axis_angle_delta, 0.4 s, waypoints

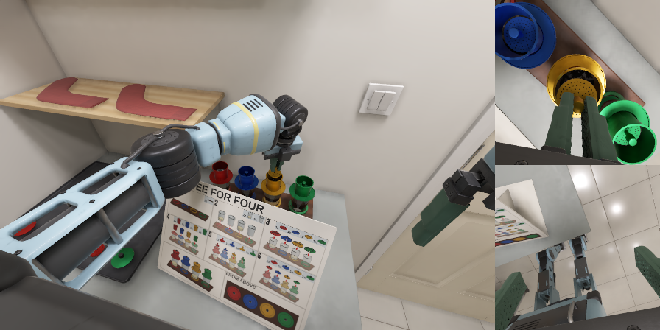R 300 -198 414, 0 0 -100, -14 -99 0, 110. L 642 63 191, 15 9 -99, 51 -86 0, 10. Base. Head 15 40. Camera 135 22 620, 74 20 -64, 26 -97 0

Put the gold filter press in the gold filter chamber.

right position: 0.0 0.0 0.0
left position: 0.3 0.0 -1.3; gripper: 0.0
base: 0.0 0.0 0.0
head: -0.2 0.0
